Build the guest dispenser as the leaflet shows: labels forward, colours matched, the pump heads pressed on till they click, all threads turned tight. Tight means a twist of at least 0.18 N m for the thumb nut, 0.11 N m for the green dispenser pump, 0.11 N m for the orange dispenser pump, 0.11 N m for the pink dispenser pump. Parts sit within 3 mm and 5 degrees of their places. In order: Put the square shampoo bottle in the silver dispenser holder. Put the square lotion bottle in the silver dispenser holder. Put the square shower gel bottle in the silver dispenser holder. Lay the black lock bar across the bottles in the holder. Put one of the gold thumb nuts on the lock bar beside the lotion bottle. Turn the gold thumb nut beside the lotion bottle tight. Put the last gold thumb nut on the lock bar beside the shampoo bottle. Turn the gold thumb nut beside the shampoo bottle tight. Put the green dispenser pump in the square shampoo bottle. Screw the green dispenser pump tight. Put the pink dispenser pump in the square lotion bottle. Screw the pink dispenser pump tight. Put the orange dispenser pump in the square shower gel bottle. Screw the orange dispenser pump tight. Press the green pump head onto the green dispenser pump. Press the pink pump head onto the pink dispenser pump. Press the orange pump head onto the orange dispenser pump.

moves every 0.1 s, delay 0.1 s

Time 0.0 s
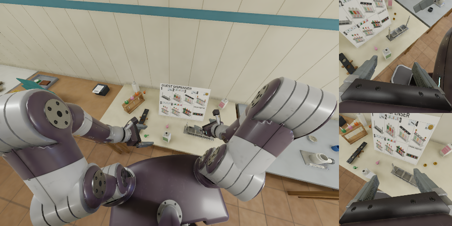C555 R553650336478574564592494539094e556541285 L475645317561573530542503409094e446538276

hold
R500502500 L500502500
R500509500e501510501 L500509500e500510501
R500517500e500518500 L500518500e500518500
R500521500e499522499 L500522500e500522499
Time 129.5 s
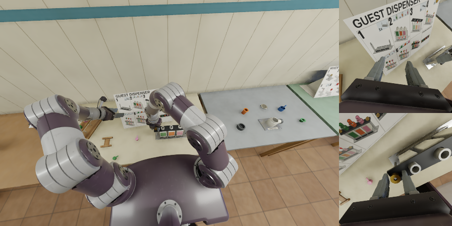C556 R479688346501600498599499486036e504572318 L416661366539574555582500442056e422566298

R501499500500444500500
R501499500500465501500
R501499499500487501500
hold
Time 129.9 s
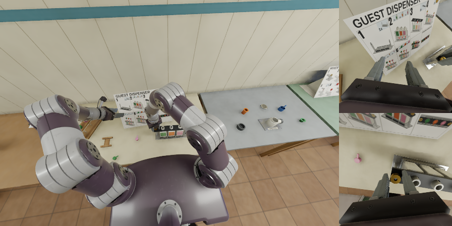C556 R479688346501600499587500549036e504572318 L416661366539574555582500443056e422566298

hold
R501499499500500500464
hold
hold
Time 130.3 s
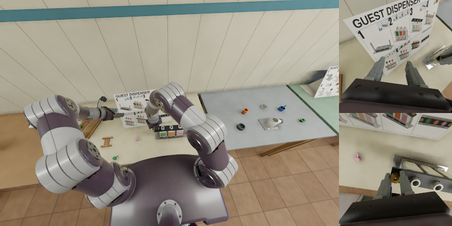C556 R479688346501600498587500549024e504572318 L416661366539574555582500442056e422566298

hold
R501499499501504500500
R501499499501525500500
R501500499500548500500
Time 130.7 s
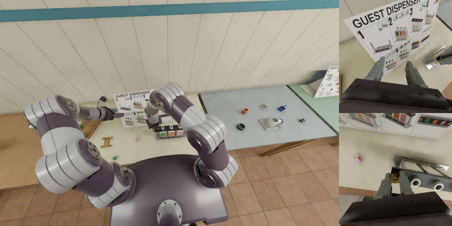C556 R479688346501600499590500543023e504572318 L416661366539574555582500442056e422566298

R501500499500559500500
R501500499500560500500
R501500499500561500500
R501500499500561500500
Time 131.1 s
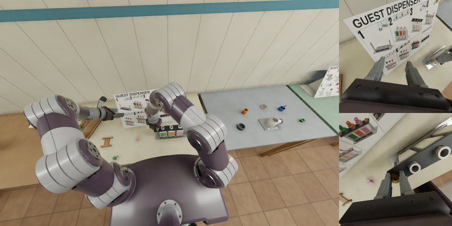C556 R479688346501600499587499450023e504572318 L416661366539574555582500443056e422566298

R501500499500561500500
R501500499500561500500
R502500499500561500500
R502500499500560500500
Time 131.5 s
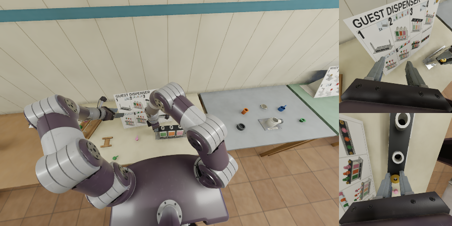C556 R479688346500600499515499401023e504572318 L416661366539574555582500442056e422566298

R502500499500560500500
R502500499500561500500
R502500499500561499500
R502500499500561499500
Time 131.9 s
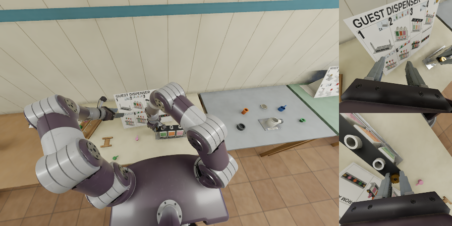C556 R479688346501600499433500426023e504572318 L416661366539574555582500442056e422566298

R501500499500561500500
R501500499500561500500
R501500499500561500500
R501500499500561500500
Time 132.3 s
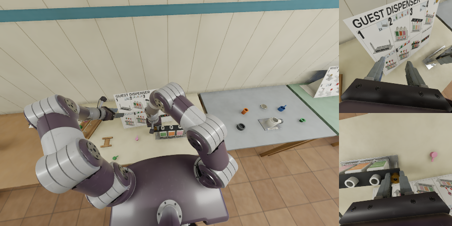C556 R479688346501600499400501507023e504572319 L416661366539574555582500442056e422566298

R501500499500561500500
R501500499500561500500
R501500499500561500500
R501500499500559500500
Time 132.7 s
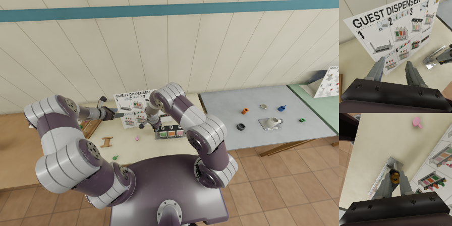C556 R479688346501600499442501581025e504572319 L416661366539574555582500442056e422566299

R502500499500544500500
R502500499500527500500
R502500499500513500500
hold
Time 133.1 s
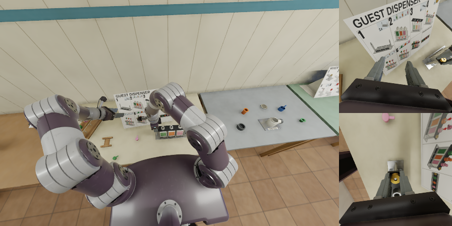C556 R479688346501600499484501599024e504572318 L416661366539574555582500442056e422566298

hold
R502500499500521500500
R502500499500538500500
R501500499500529500500
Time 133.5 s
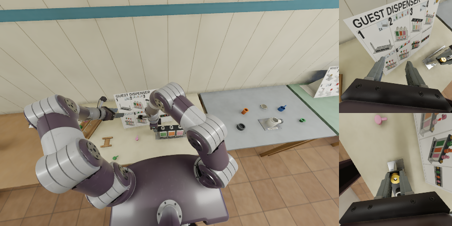C556 R479688346501600499511501599024e504572319 L416661366539574555582500443056e422566299

R501500499500513500500
hold
hold
R502500499500501500514 L488501496500496500500
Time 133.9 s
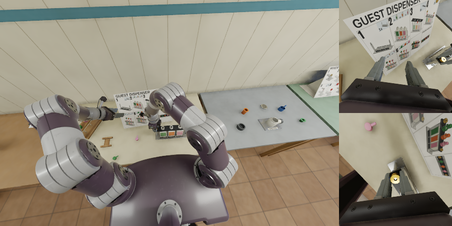C556 R479689346501600499521501598024e504572318 L416661366539574555582500442056e422566298

R502498499 L474504494500493500500e491508493
R501488499 L461506491500490500500e484512491
R502476500500501500500 L452507489501487500500e480512492
R512471503500504500500 L447507488501486500500
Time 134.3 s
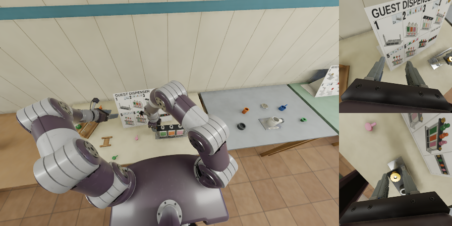C556 R479682346501600499523501597038e506567316 L401662363531573561589500455056e416568295

R525474506500507500500 L446509488501486500500
R538481511500511500500 L446509488501486500500
R547488513500514500500 L446508488501485501500
R551492514499515499500 L445508488501485501500
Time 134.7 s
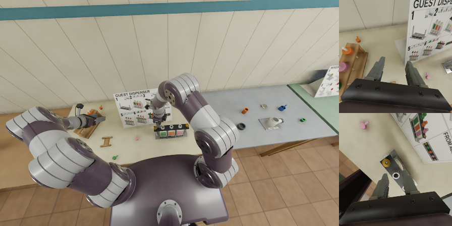C556 R493674350500600499537501593038e517560317 L377666358519572567596500473056e406574292

R551492514500515499500 L445509488501485501500
R551492515500515499500 L445509487500485501500
R551492515500515499500 L445508487500485501500
R551491514500515499500 L445508487501485501500
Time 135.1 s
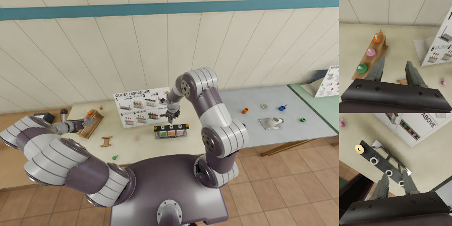C556 R514671356500600498557502582038e529556319 L354670353505572569600500494056e396582289

R551491514500515499500 L447508487501486501500
R552492515500514499500 L455506489501488501500
R552492515501514499500 L466504492501490501500
R552492514501515499500 L482502496
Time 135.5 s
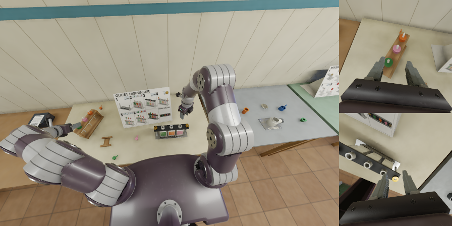C556 R532668362499600498571502570038e538555321 L336673348494571570600499509056e390588286

R551492514500515499500 L494499498
R549492514500514499500
R545493512500513499500
R536494509500510499500
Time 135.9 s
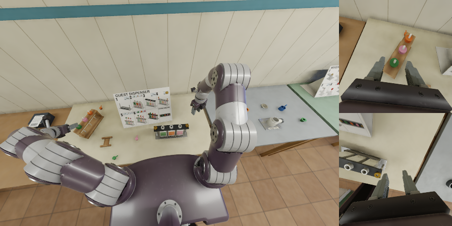C556 R552665368499600498585502553038e549555322 L332674348491571570599500512056e388590286

R525496506500507499500
R513498503
R505499501501501499500
R502499500 L501499499
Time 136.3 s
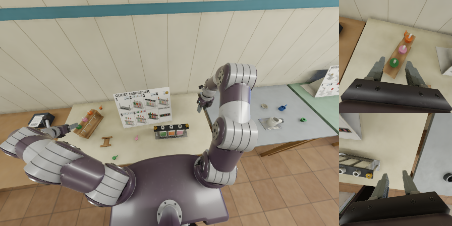C556 R560664370499600498589501546038e554556323 L332674348491571570599500512056e388590286

hold
L501500500
L501509503
L501520507
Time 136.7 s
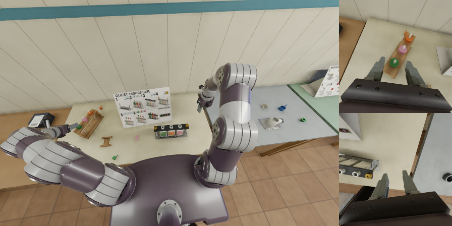C556 R560663371500600499589501546038e554556323 L332675348491571570599500512056e387592286

L500526510
L500525511501499501500
L500520509
L500513507
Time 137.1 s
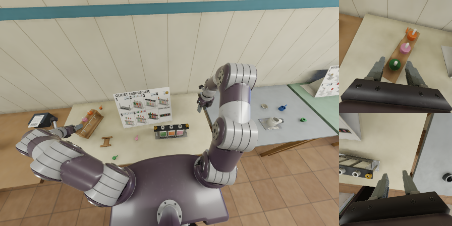C556 R560663370500600499589501546038e554556323 L332686353491571570599500513056e386602289

L500505504
hold
L501499499
hold
hold
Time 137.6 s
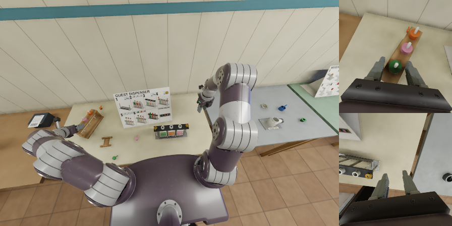C556 R560663370500600499589501546038e554556323 L332688354490570571599501513056e386604290

L501498499500500500460
L501498499500500500460
L501498499500500500460
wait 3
L502499499500500500460
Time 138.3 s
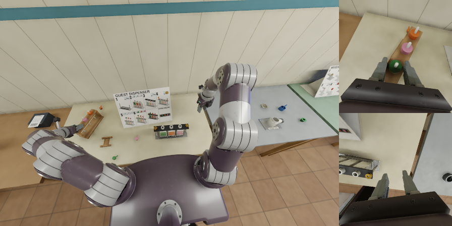C556 R560663370500600499589501546038e554556323 L332688354491570570599500513032e386604290

L501499499500500500490
L501497500500500500490
L501488500500500500490
L501477499
L502470499
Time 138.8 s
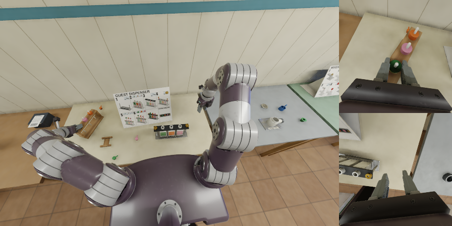C556 R560663370500600499589501546038e554556323 L332685354490570570599500513032e387600290

L502467499
L501466499
L501466499
L501469499
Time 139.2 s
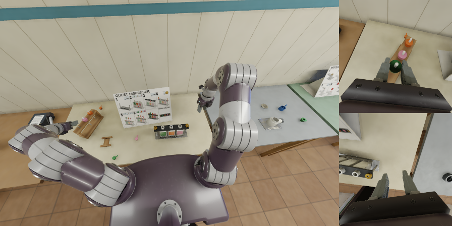C556 R560663370500600499589501546038e554556323 L332672354490570570599500513032e388589289

L501473500
L501483500
hold
hold
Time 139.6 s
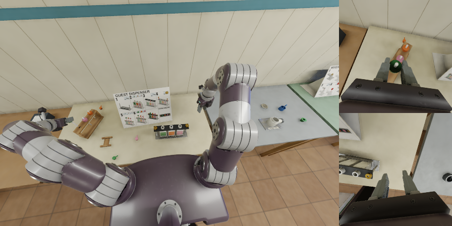C556 R560663371500600499589501546038e554556323 L332663354490571570599500513032e390584288

hold
L514498498500503501500
L528497498500506501500
L542495499500508500500
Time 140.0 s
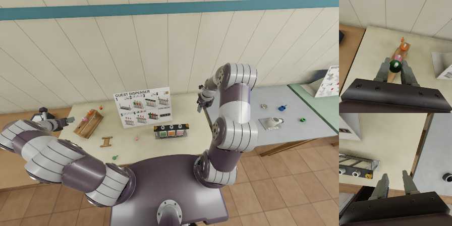C556 R560663370500600499589501546038e554556323 L335663354492570571599501510032e391583288

L551495499500510499500
L555495499500511499500
L557495498500512499500
L557495498500513499500
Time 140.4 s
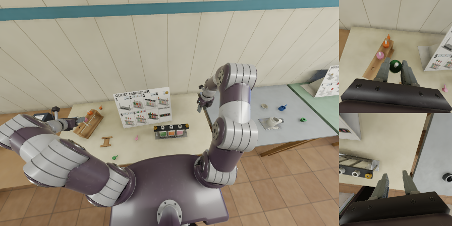C556 R560663370500600499589501546038e554556323 L359661354503570571600501495032e401573288

L557495498500513499500
L557496498500512499500
L557496498500512500500
L557495498500512500500
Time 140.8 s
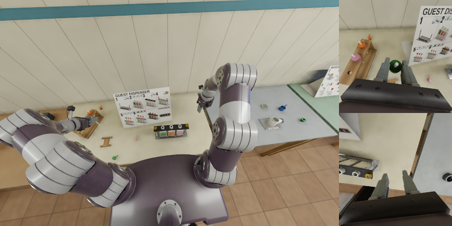C556 R560663371500600499589501546038e554556323 L382660353515570569598501478032e410567288

L557495498500512499500
L556495498500512499500e523491499
L556496497500512499500e524492499
L556496497500512499500e524492500
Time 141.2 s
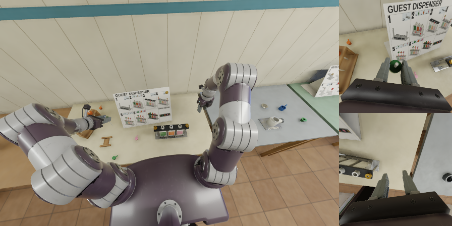C556 R560663370500600499589501546038e554555323 L406658353526571566593501462032e421561287

L556495497500512499500e523491501
L556495497500512500500e523492501
L556496497500512500500e523493501
L556496497500512499500e522493501
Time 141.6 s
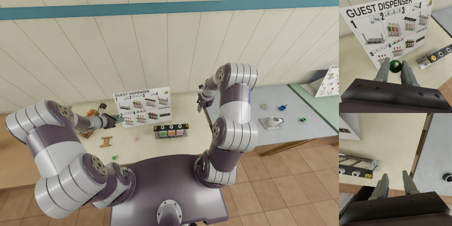C556 R560663371500600499589501546038e554556323 L426657353535571561586501449032e428559287

Re500501501 L555495496500512499500e519492505
Re500502500 L555495496500512499500e517491508
L555496497500512499500e518494506
Re500502499 L555496497501512499500e519494507
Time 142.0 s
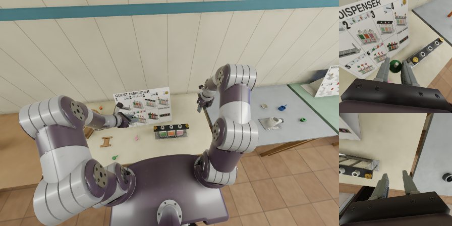C556 R560664371500600499589501546038e553556323 L452656352546571553575501434032e439555289

Re500502499 L555495496501512499500e520494508
L555495496500512499500
L554496496500512499500
L553496496500512499500
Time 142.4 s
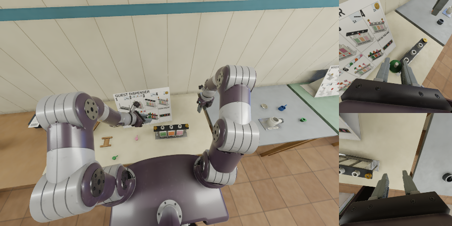C556 R560664371500600499589501546038e553557322 L475655351555571545563501422032e448554291

L549496496500511500500
L536502497501508500500
L522508498501505499500
L509507498
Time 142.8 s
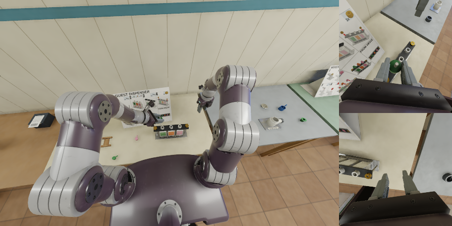C556 R560664371500600499589501546038e553557322 L491656350560571538553501415032e454555294

L502502499
hold
hold
hold
hold
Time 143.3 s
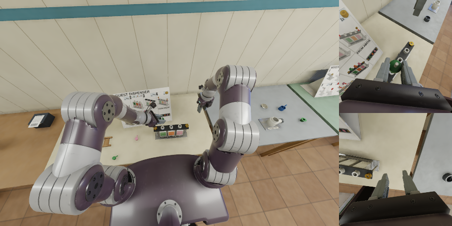C556 R560664371500600499589501546038e553557322 L492657350560570538553501415032e455556294

hold
L499499499
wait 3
L499508498
L498518498
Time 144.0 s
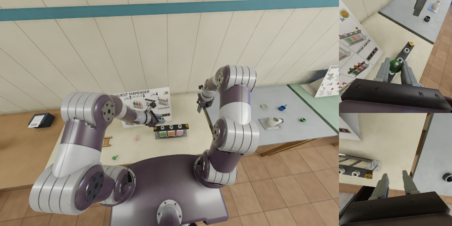C556 R560664371500600499589501546038e553557322 L492658350560570538553501415032e455557295

L498525498
L499528499
L499530499
L499529499
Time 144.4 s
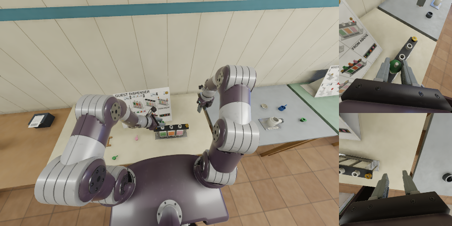C556 R560664371500600499589501546038e553557322 L492670350560570538553500415032e455566301

L499524498
L499518498
L499509498
hold
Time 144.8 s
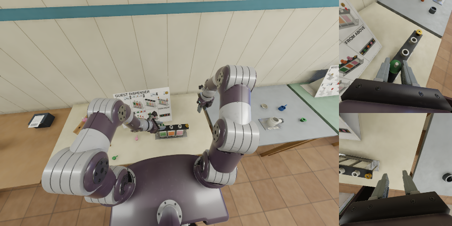C556 R560664370500600499589501546038e553557322 L492678350560570538553500415032e455573304

hold
hold
hold
L499501500500500499500
L499503499
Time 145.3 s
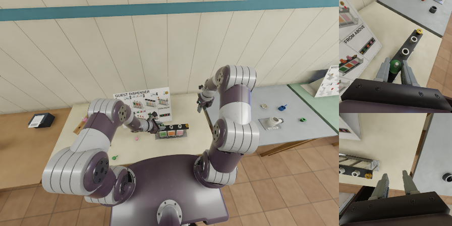C556 R560664370500600499589501546038e553557322 L492678350560570538553501415032e455573304

L500503499
L500502499
L500501499
hold
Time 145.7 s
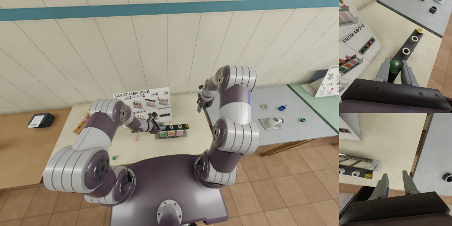C556 R560664370500600499589501546038e553557322 L492679350561570538553500415032e455574305

L499501499
hold
L499501498
hold
L500502498
hold
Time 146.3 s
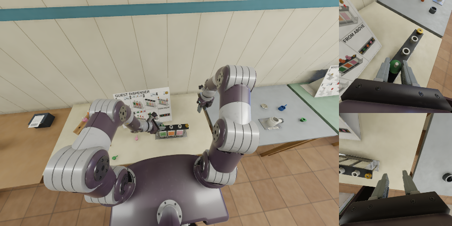C556 R560664371500600499589501546038e553557322 L492679350561569538553500415032e455574305

L499504498
L499505499
hold
hold
L500501498
